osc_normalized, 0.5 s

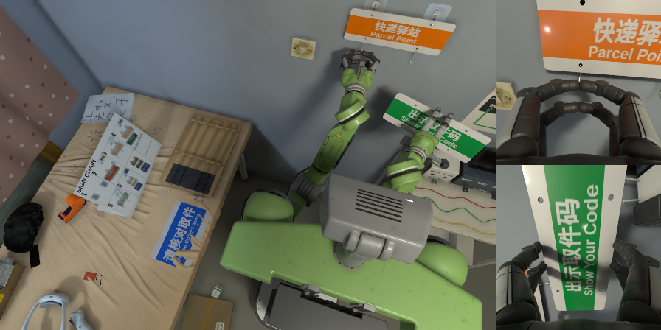R 531 -201 560, 89 -34 -30, -28 11 -95, 104, tips 18 -61 148, 18 59 147, -18 59 147, -18 -60 147. L 685 70 649, 100 7 -5, 7 -100 3, 0, tips 18 7 130, 18 -6 130, -18 -5 130, -18 6 130. Base. Camera -121 125 1416, 38 20 -90, 32 -94 -7

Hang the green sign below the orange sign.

[0.000, 0.000, 0.000, 0.000, 0.000, 0.000, -0.41, 0.000, 0.000, 0.000, 0.000, 0.000, 0.000, 0.000, 0.000, 0.000, 0.000, 0.000, 0.000, 0.025, 0.002, -0.017, 0.000, -0.276, -0.001, 1.00, 0.000, 0.000, 0.000, 0.000, 0.000, 0.000, 0.000, 0.000, 0.000, 0.000, 0.000, 0.000, 0.000, 0.000, 0.000]
